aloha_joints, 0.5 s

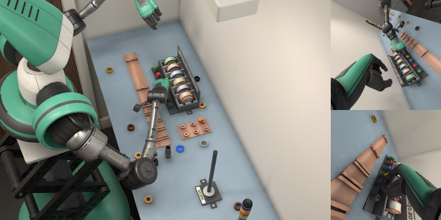R joints 44 36 -60 106 44 -44 -32, 503 -3 44, 48 1 -88, 14 99 9, 4, tips 16 38 123, 20 59 126, 5 54 112, -10 43 56, -22 42 51. L joints 56 33 -15 96 80 -101 -70, 539 184 285, 40 -7 -91, 17 98 -1, 16, tips 15 -25 124, 15 -68 126, 6 -44 74, -10 -40 66, -21 -39 60. Torso joints 242. Base. Camera -47 -1054 1540, 27 53 -80, 89 -46 0
[0.979, 0.569, -0.260, 1.675, 1.397, -1.754, -1.227, 0.16, 0.015, -0.025, 0.124, 0.015, -0.068, 0.126, 0.006, -0.044, 0.074, -0.010, -0.040, 0.066, -0.021, -0.039, 0.060, 0.768, 0.632, -1.045, 1.845, 0.770, -0.773, -0.553, 0.04, 0.016, 0.038, 0.123, 0.020, 0.059, 0.126, 0.005, 0.054, 0.112, -0.010, 0.043, 0.056, -0.022, 0.042, 0.051, 0.242, 0.000, 0.000, 0.000]

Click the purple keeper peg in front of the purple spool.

[0.985, 0.566, -0.263, 1.668, 1.395, -1.755, -1.228, 0.16, 0.015, -0.026, 0.124, 0.015, -0.068, 0.126, 0.006, -0.043, 0.074, -0.010, -0.040, 0.065, -0.021, -0.039, 0.060, 0.763, 0.634, -1.054, 1.825, 0.779, -0.771, -0.564, 0.00, 0.019, 0.052, 0.118, 0.020, 0.048, 0.122, 0.005, 0.052, 0.113, -0.011, 0.043, 0.055, -0.021, 0.042, 0.050, 0.242, 0.000, 0.000, 0.000]
